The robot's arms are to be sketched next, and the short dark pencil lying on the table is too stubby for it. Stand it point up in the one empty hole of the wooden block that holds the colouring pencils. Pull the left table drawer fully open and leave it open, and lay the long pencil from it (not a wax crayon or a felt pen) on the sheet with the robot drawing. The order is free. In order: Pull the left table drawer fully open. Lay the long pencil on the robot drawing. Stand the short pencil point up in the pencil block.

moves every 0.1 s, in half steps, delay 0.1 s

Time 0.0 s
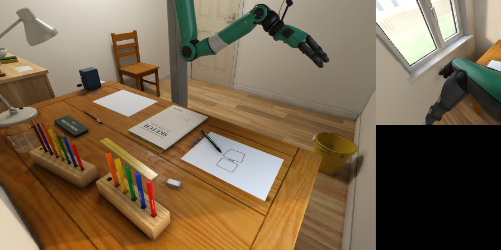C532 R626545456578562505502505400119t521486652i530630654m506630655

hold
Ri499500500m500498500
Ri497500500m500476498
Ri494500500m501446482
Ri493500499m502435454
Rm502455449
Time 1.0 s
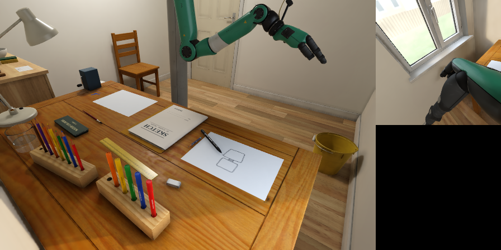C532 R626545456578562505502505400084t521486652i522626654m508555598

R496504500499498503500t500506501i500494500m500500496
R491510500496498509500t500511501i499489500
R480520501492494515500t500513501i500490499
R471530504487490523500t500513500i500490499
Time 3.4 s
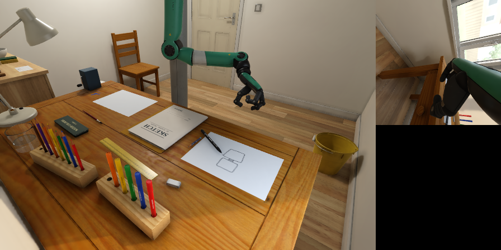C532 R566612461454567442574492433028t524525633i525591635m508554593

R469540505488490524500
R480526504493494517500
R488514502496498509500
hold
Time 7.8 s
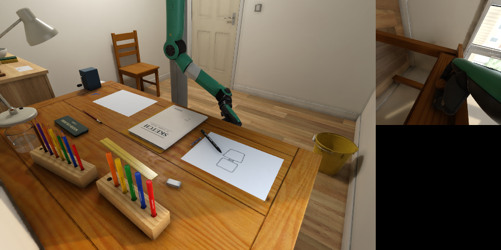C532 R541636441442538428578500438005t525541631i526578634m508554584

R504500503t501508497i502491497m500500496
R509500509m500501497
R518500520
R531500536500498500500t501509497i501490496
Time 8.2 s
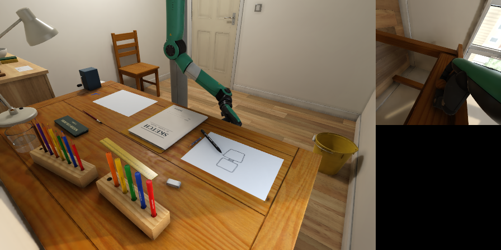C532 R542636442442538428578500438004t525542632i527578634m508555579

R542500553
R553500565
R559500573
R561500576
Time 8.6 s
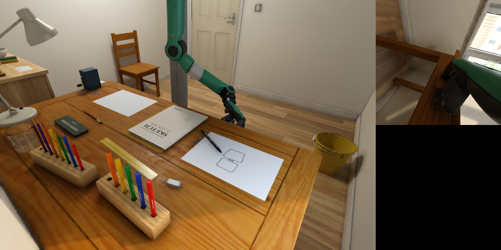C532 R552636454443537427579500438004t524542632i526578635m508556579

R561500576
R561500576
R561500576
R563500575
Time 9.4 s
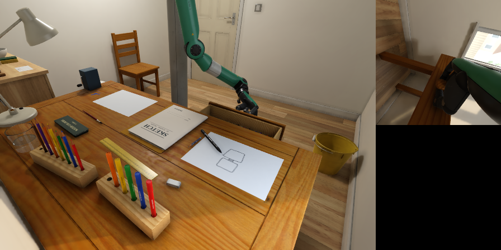C532 R578636488443537427579500439004t524543632i526578635m508556579

R547500559
R536500542
R523498526
R512498514
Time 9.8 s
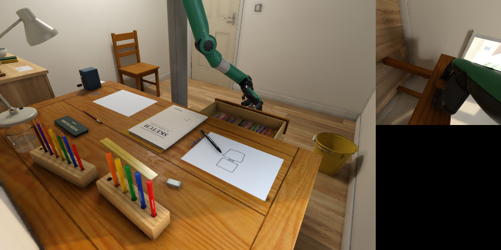C532 R586636498443537427579500438004t524543632i526578635m508556579

hold
hold
hold
hold
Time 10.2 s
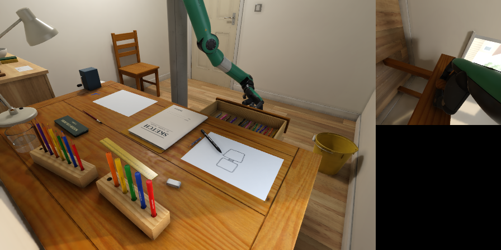C532 R588636500443537427579500438004t524543632i526578635m508556579

hold
hold
R504500503
R507500505
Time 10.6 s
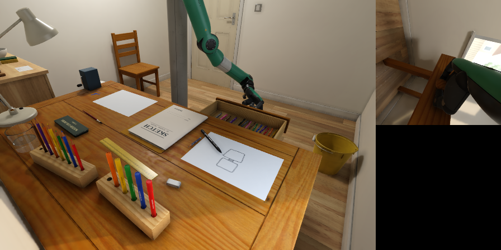C532 R588636500443537427579500438004t524543632i526578635m508556579

R509498509
R510498510
R510500510
R510500510
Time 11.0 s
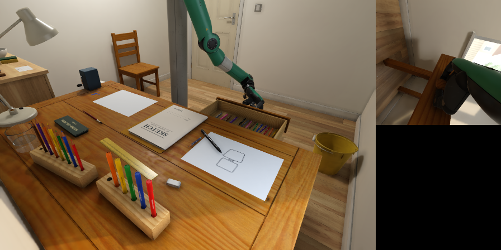C532 R589636502443537427579500438004t524543632i526578635m508556579

R500498500
hold
hold
hold
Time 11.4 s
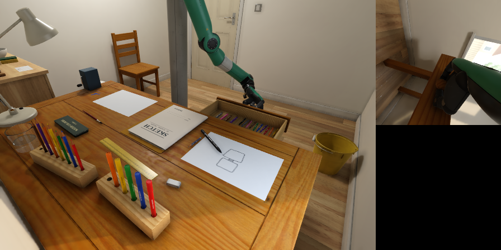C532 R589637502443538427579500438004t524543632i526578635m508556579

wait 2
R502498499t501506498i501493497
Rt500502499i500498499
Rt500499500i500501500
Rt500499500i500502500
Rt500498500i500502500
Rt500497500i500503500
hold
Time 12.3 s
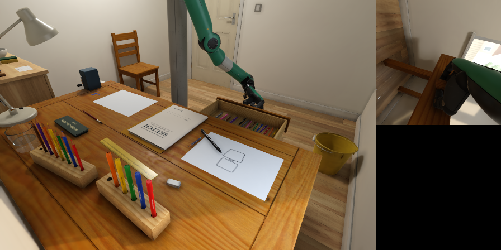C532 R589636501443537427579500438008t524540632i526580635m508556579

R500500500
Rt500499500i499501500
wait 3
R500492500t500501500
R501482502
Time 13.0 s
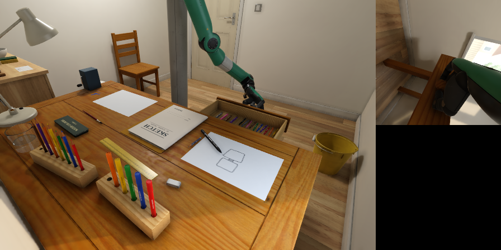C532 R589636501443538427579500438011t524538632i526582635m508556579

R502470504501502497500
R503458505501504493500
R505442504501508486500t500499500i500499500m500499504
R503434505501514477500t500498500m500499508
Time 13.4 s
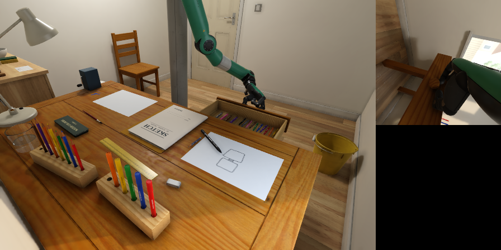C532 R590630502443540428578499437010t524539632i526582635m508556579

R500436500504518469500t500498501m500498509
R497442495503522464500t500498501m500500508
R491454487504524461500m500500506
R488466477503524460500
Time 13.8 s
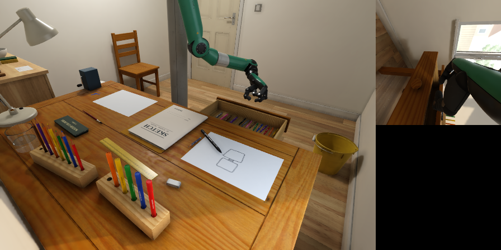C532 R590617503445556438567484427011t524537633i526581635m508554589

R481480469503524460500
R479490466505524459500
R478492464505524459500
R477492465503524460500
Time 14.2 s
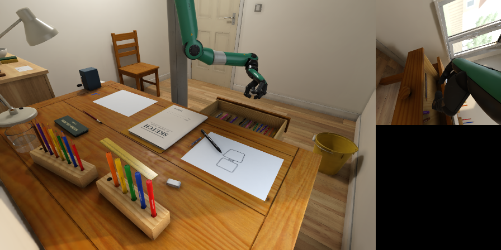C532 R587612497456575450545470416011t524536633i526581635m508554592

R477492465503522460500
R477492465505522459500
R477494465505524459500
R477496465503524460500
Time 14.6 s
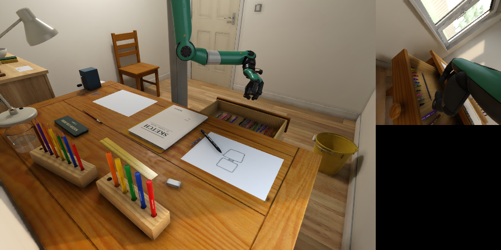C532 R582611490474588460517464408011t524536633i526581635m508554592

R474500464503522460500
R473502462505522459500
R473508458505524459500
R472516456503524460500
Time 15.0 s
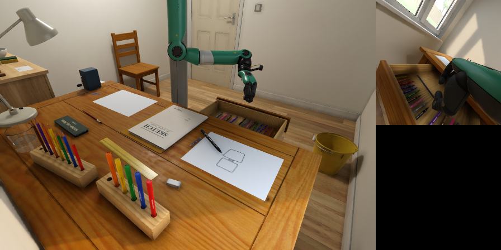C532 R578611482498595467489467406011t524536633i526581635m508554592

R471522454502522458500
R468524453504522457500
R467526452505524459500
R470526453505522459500
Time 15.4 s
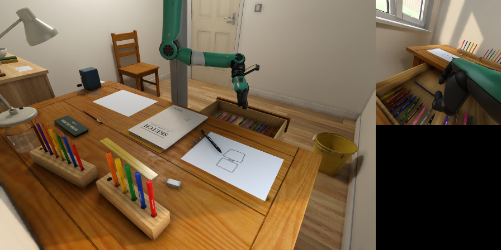C532 R572616470526592470460482410011t524536633i526581635m508554592

R473522458503520464500
R477520465502518470500
R484514474501512477500
R490510485500508487500
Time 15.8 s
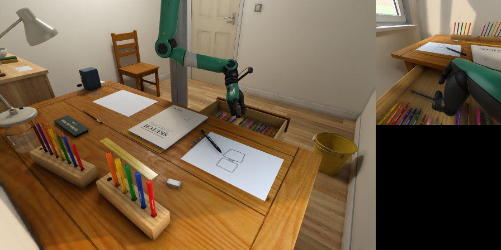C532 R567620462543584468445496416011t524536633i526581635m508554592

R496506493500504496500
hold
hold
hold
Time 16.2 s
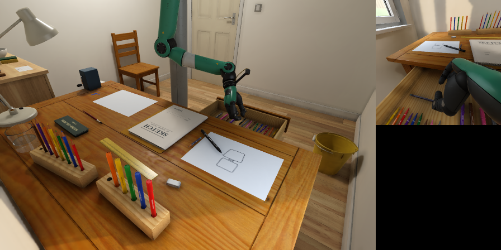C532 R566622460547582467442500418011t524536633i526581635m508554592

R504504498
R510512493t501503499i501497499m500501499
R518522488500502500500t500502500i500498500m500501501
R526530484t500502499i500498499m500501500
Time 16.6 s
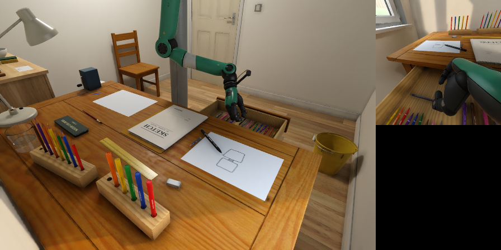C532 R568624459547582467442500418009t524537633i526580635m508554592

R533536480t501506498i501495498m500500497
R534540479500502500500t500498500i500500501m500500501
R534542482t500502499i500497499m500499500
R528540485t499498501i499501501m500500502
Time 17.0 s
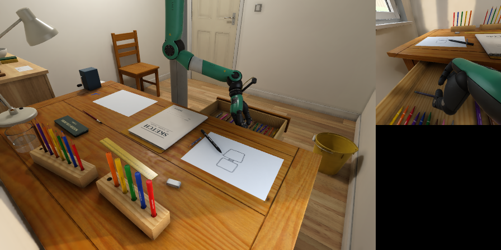C532 R575632454547582466441500419006t524539632i527577635m509554592

R518538488t500499501i500501501
R511534492
R505528497
R500522500
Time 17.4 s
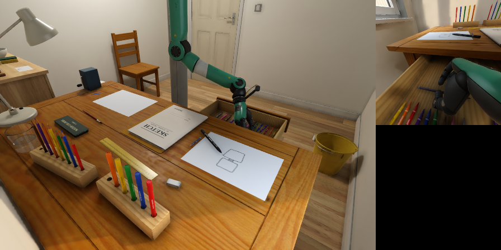C532 R579641452547582466441500419008t524538633i526578635m509554593

R500516500
R500510500
R500504500
hold
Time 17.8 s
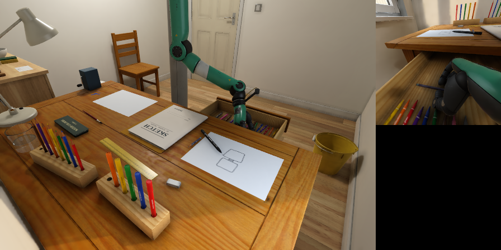C532 R579644452547582466441500419008t525539633i526578635m509554593

hold
hold
Rt499500501
Rt499505500i500495500
R500502500
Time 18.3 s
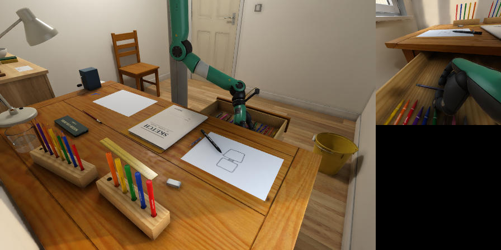C532 R579644452547582466441500419007t525539633i526578635m509554593

Ri501495500
Rt500503500i501495500
Ri501495500
Rt499503501i500495500
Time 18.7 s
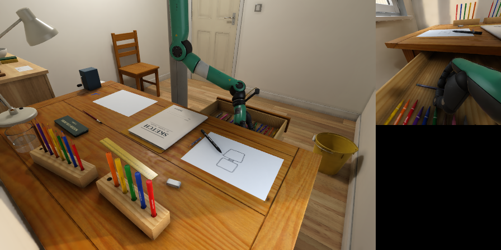C532 R579644452547582466441500419000t525544633i527571636m509554593

Rt499503501i500495500
Rt499504500
Rt499501499i500498499
Rt500504497i501495496m500500498
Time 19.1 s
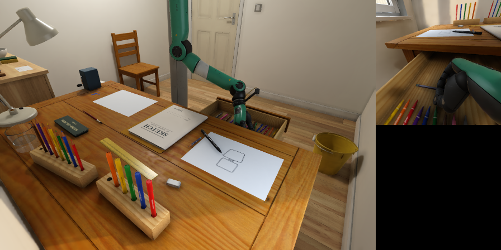C532 R579644452547582466441500419000t525545634i527567637m509554593

Rt501507496i502492495m500499496
Rt501509496i502491495
Rm500500496
R500498500m500500496
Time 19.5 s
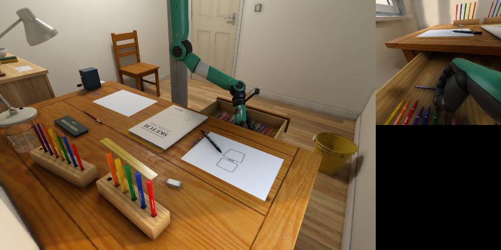C532 R579644452547582466441500419000t525545633i528567636m509554588

R500496500m500500496
R499486498t500508496i501492495m500500496
R498472496t500505498i500495497m500500496
R497454495t500504498m500500496
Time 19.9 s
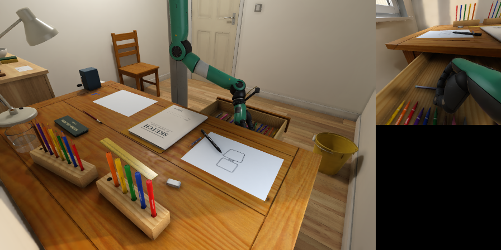C532 R579641452547582466441500419000t524545633i527567636m509554583

R497434490
R494418485i501495497m500501498
R494404480t500506498i501494497
R491402475t501507497i502493496m500502499
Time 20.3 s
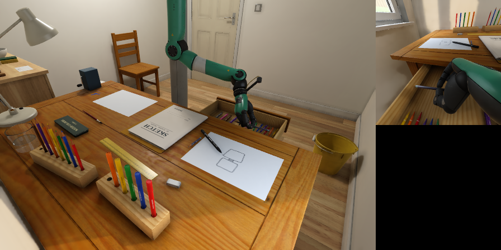C532 R578623448547582466441500419000t524545633i527567636m509555580

R487410468m500501499
R482428453500502500500t501508496i502492495
R477450435t501509495i501491494
R473470419497504499500
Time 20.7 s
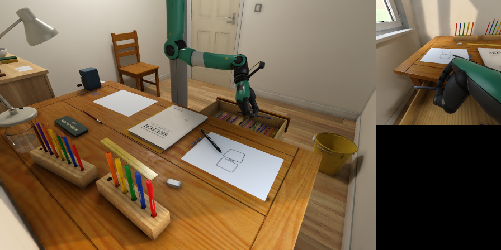C532 R574607440547582467441501419000t525546633i529567636m509556579

R466486407t501508496i501492495
R462496400498504501500t501509496i501491495
R461500398
R462500400498504501500
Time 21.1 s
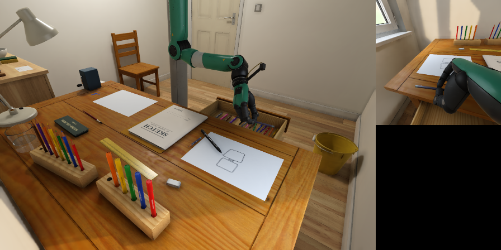C532 R566605416546582466439501421000t525546633i527567636m509556579

R462502400i502491494
R465508405498504501500
R467514413
R472520427
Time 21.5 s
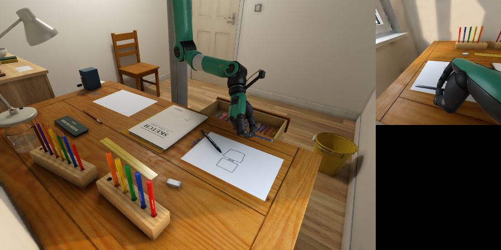C532 R559606398545582465438501422000t525546633i527567636m509556579

R477528440
R483532455
R489532467
R494530480
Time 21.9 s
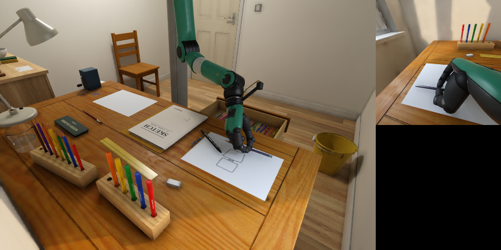C532 R554612385545582465438501422000t525546633i527567636m509556579

R495526491
R498518496t501508496i501492495
R502510499500502500500t501505498i501495497
R502506499t501504498
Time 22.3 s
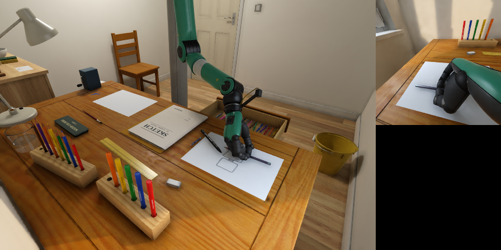C532 R553617383545582464437500422000t525545633i527567636m509556579

R500502500
Rt500505498
hold
hold
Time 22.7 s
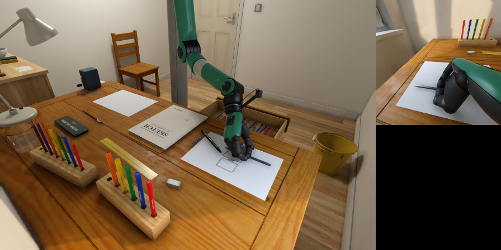C532 R553617383545582464437500422000t525545633i527567636m509556579

hold
Rt500504498i501496498m500500501
Rt500499499i500502499m500499506
Rt500495500i499509499m500498510
Rt500493501i499511500m500500508
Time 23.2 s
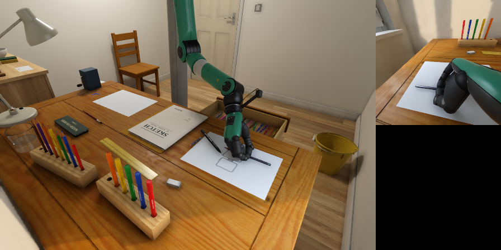C532 R553617383545582464437500423000t524545633i528568635m509555583

Rt500494500i499508500m500500508
Rt499496500
Rt499497500
hold
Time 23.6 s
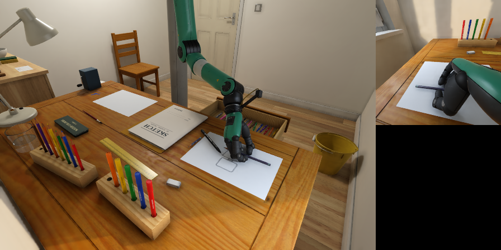C532 R553617383545582464437500422008t524538633i526578635m509554593

hold
hold
R500492500
R498484501t500500501
R492472502498494501500t500501500
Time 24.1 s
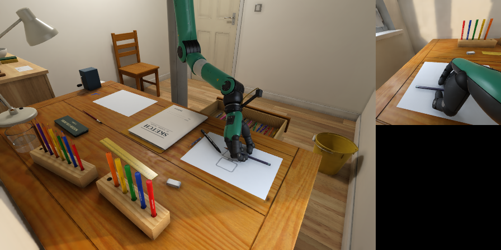C532 R553616383545582464437500422009t524537633i526578635m509554593

R485466501499488503500
R472462503501478506500
R459464508500468509500
R449468511498460510500
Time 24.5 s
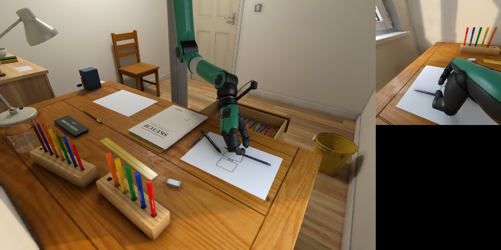C532 R548609384546584470448498415008t524538633i526578635m509554593

R445472511499456512500
R442474511499452512500
R440474511498450513500
R440478511498450513500
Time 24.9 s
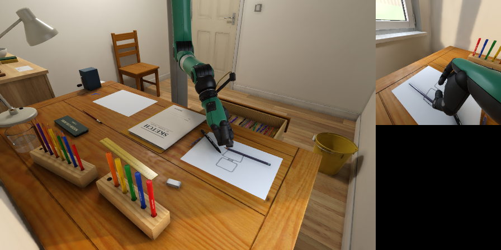C532 R536603387546587485480494402008t524538633i526578635m509554593

R443482512499450512500
R443490512500452513500
R440496511500452513500
R440502511500450513500
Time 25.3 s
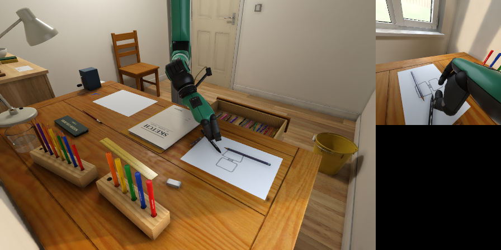C532 R522599391540592500518492402008t524538633i526578635m509554593

R440506511500450513500
R441508513500450513500
R443508512500450513500
R449508511502456512500
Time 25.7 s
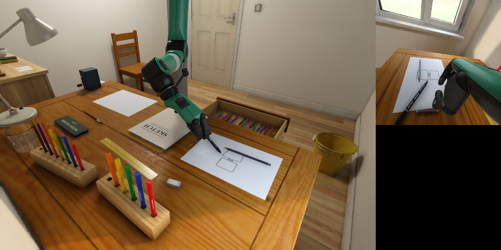C532 R509601394529595511554494416008t524538633i526578635m509554593

R456508510502462512500
R468506508503472510500
R480504506503482505500
R490502503502492504500
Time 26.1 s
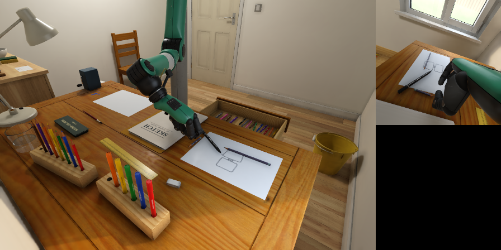C532 R500602397518597517574498432008t524538633i526578635m509554593

hold
hold
R504506503501498502500t500502500i500499500
R507512505t500502499i500498499m500500499
